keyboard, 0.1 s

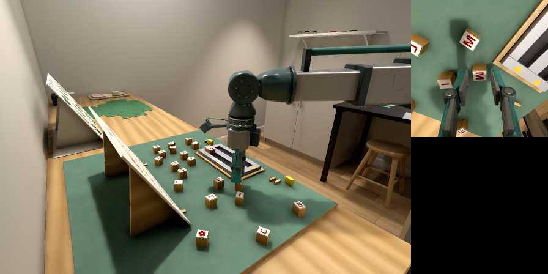R 85 309 498, 0 100 0, 35 0 94, 32. Base. Camera 370, 0 38 93, 100 1 0

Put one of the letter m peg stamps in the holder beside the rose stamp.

> f6
